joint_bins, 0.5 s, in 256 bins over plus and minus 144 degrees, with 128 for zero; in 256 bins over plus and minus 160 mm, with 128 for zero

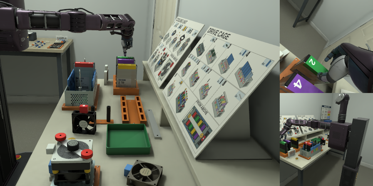R joints 89 -9 -90 28 119 -65 -61, 597 146 173, 7 0 -100, 0 100 0, 21, tips 13 16 104, 13 63 106, 6 37 62, -8 34 55, -18 32 50. Torso joints 649. Base. Camera 524 -1162 458, 12 92 -37, 99 -11 6

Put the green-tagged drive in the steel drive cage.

126 128 128 128 127 130 127 42 128 132 128 128 123 128 128 128 128 128 128 128 128 128 128 128 128 128 128
